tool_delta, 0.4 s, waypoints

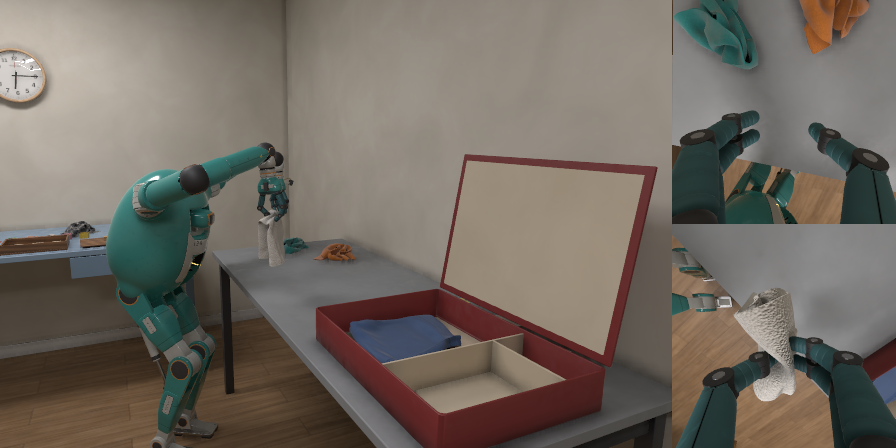R -226 308 1770, 10 99 -2, 97 -11 -20, 6, tips 0 -11 143, 12 11 144, -12 13 145. L -258 361 2297, 8 100 4, 60 -2 -80, 54, tips 0 36 146, 12 -35 147, -12 -35 146. Base. Camera 608, 0 18 98, 100 0 0

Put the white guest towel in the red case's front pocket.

R500501500500500500494t500520489i500484493m500483492 L500500500500500500501t500500500i500500500m500500500 B514460513
